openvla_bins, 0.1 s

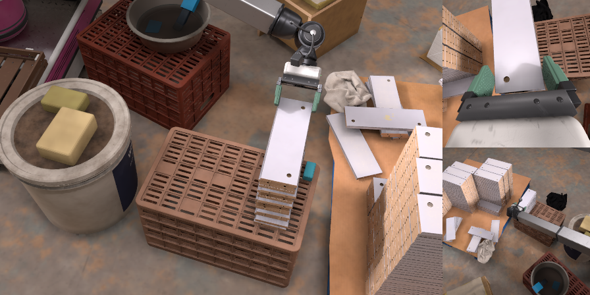R 198 -115 1285, -21 98 -3, -97 -20 15, 89. Camera 1455, 0 -59 -81

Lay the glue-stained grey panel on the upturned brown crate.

129 128 128 130 129 130 255
